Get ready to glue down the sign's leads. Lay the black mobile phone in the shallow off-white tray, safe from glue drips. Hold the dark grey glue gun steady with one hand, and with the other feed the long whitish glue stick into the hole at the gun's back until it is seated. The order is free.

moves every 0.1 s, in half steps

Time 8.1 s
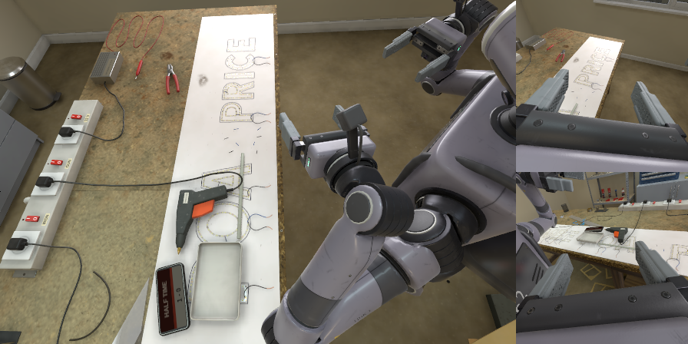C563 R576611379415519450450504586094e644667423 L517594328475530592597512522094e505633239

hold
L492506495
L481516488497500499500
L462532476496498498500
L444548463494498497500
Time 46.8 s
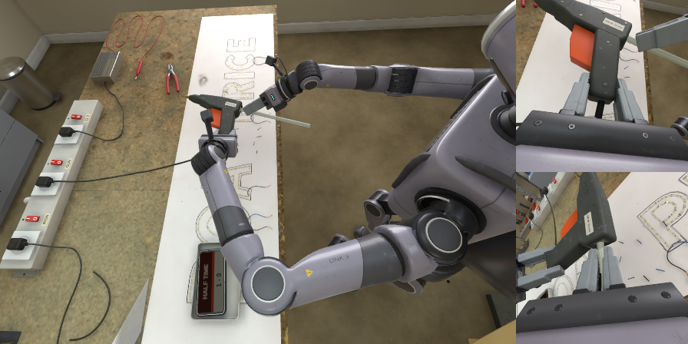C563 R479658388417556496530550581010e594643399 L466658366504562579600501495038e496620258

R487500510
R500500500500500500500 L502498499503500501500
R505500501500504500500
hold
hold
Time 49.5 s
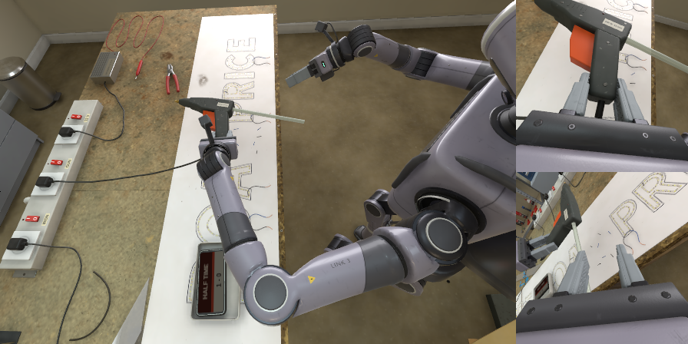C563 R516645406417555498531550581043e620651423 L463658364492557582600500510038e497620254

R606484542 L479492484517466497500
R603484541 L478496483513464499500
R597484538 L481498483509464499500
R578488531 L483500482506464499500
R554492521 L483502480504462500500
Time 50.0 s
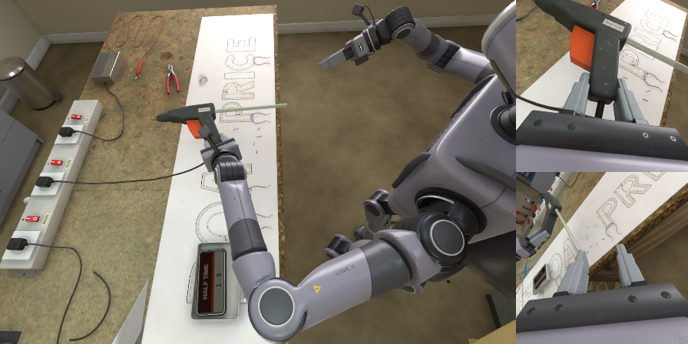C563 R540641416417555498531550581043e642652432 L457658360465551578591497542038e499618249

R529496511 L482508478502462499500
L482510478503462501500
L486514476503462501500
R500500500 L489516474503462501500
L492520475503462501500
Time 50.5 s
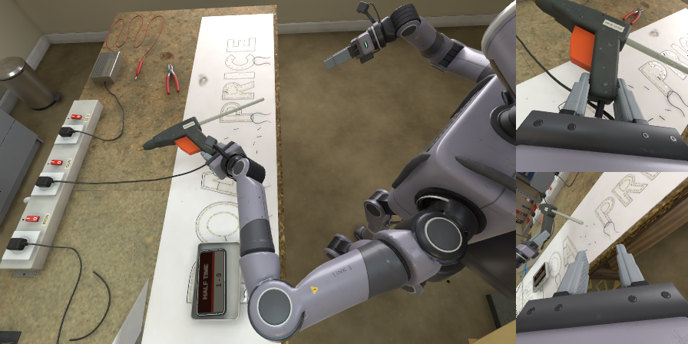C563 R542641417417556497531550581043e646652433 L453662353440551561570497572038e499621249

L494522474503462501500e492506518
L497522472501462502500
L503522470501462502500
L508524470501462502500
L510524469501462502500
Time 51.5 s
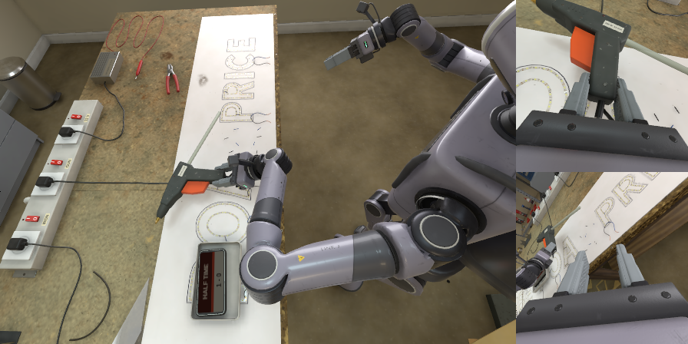C563 R542641417417556497531550581043e646652433 L457676337416554506505496600038e495627264

L522536471499468494500
L519540477499476494500
L514542485500484496500
L509534492
L506526499498498501500
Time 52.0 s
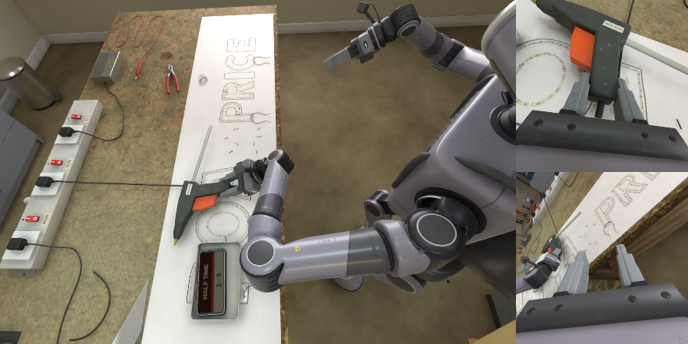C563 R542641417417556497531550581043e646652433 L460686333418557492487496599038e494631269

L505514501
L504504502
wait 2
L503500501
L503504501
L504508500
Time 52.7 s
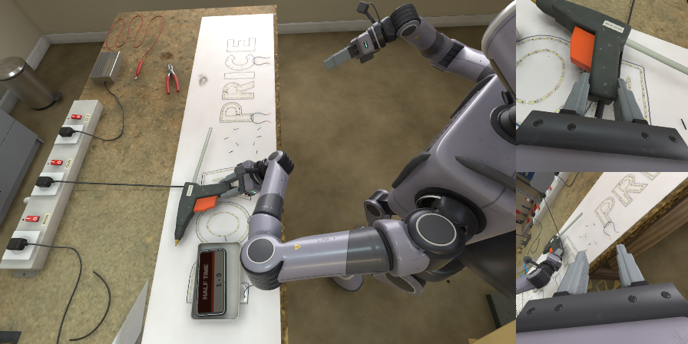C563 R542641417417556497531550581043e646652433 L460687333418557491487496599038e494633270

L504510500
L505512501
L504512502
L504512502
L504512500
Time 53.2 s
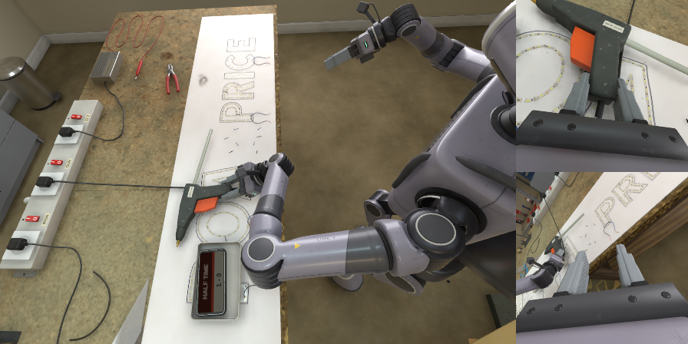C563 R543641417417556497531550581043e646652433 L460690333417556491487495599038e494634271

L502498499501502497500
hold
L503496501
hold
hold
hold
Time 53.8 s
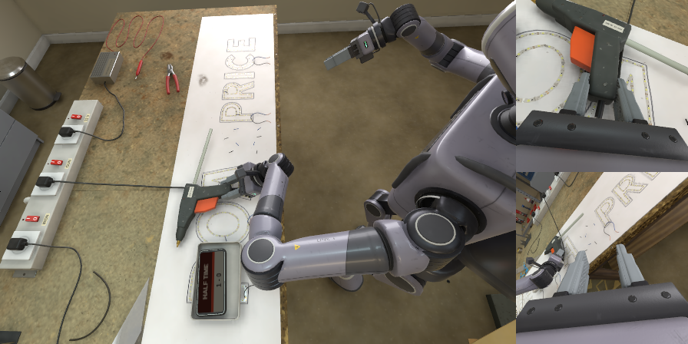C563 R542641417417556497531550581043e646652433 L460690333418557492487495599038e494634270

L503500501495502499524
hold
hold
hold
hold
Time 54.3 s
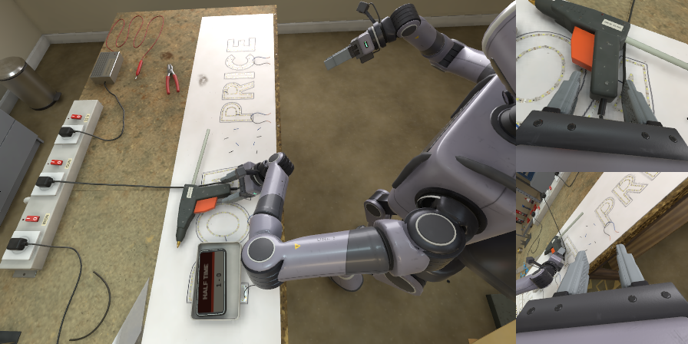C563 R543641417417556497531550581043e646652433 L460690333418557491487497599062e494634271

hold
L503500501
L503498501
L500490500
L500476500
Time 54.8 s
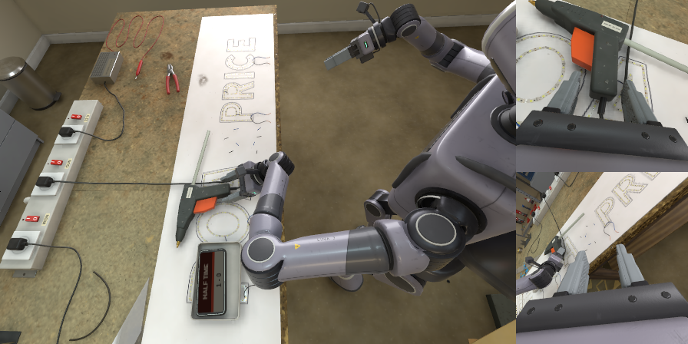C563 R543641417417556497531550581043e646652433 L460688333418557491487497599062e494633270

L503460501
L511440503
L523428503
L541420503
L554420505e494454510
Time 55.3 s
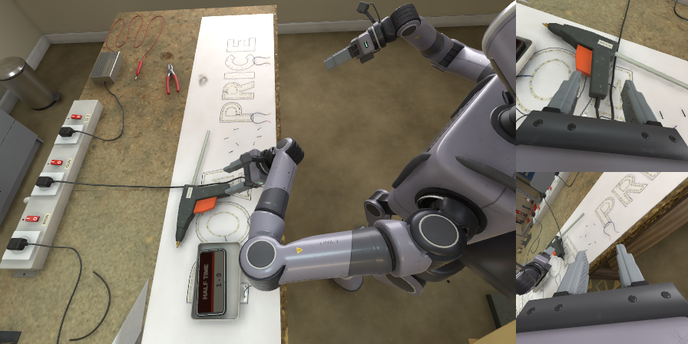C563 R543641417417556497531550581043e646652433 L467671333418557492488497599062e494628269

Re500500500 L561420508e495436524
L555430507e498432529
L542450505500500500500e501446521
L524470502e503462512
L510486501
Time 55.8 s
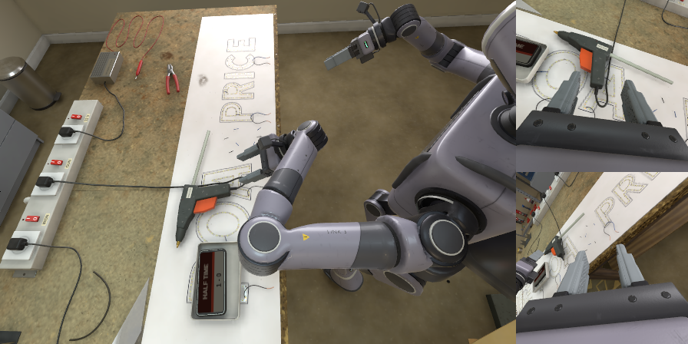C563 R543641417417556497531550581043e646652433 L478657334418557492488497599062e494614274

hold
hold
hold
hold
hold
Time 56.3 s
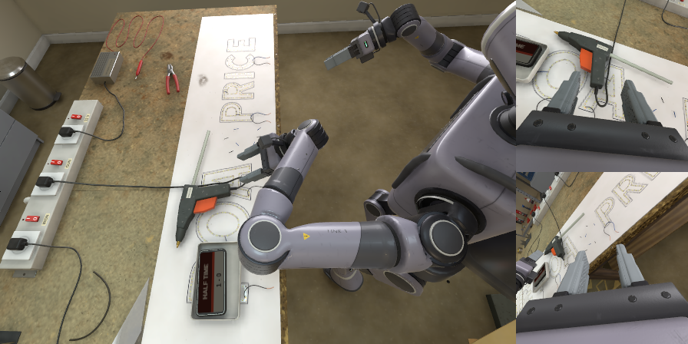C563 R543641417417556497531550581043e645652433 L478657335418557492488497599062e494614274

hold
hold
hold
hold
hold
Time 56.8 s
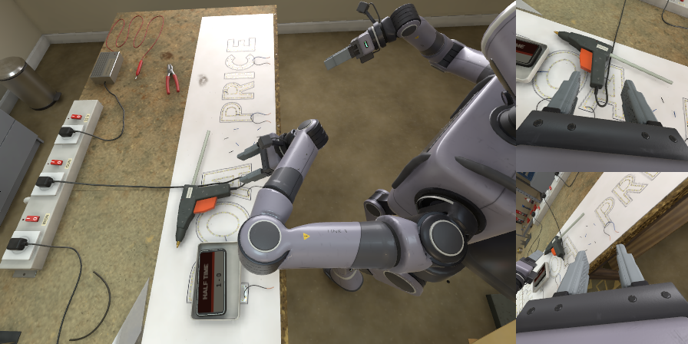C563 R543641417417556497531550581043e645652433 L478657335418557492488497599062e494614274

done
